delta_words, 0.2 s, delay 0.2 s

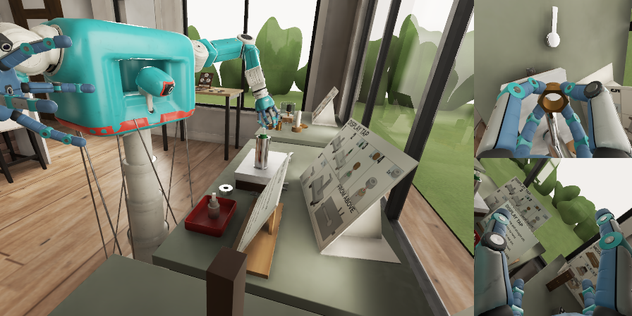R -245 57 359, 97 7 22, 22 4 -98, 126, tips 0 -73 123, 72 0 123, 0 72 123, -72 0 123. L 159 251 1007, 39 92 -6, 88 -35 33, 28, tips 0 21 122, 21 0 123, 0 -21 122, -21 0 122. Base. Camera 439, 2 38 93, 100 -4 0

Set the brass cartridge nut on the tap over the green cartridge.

R right 0 L left 26 up 61 near 91 tipnear 8 ccw 17 tipleft 9 close 15t500471481i460500469m500538471r538500471 B500500500
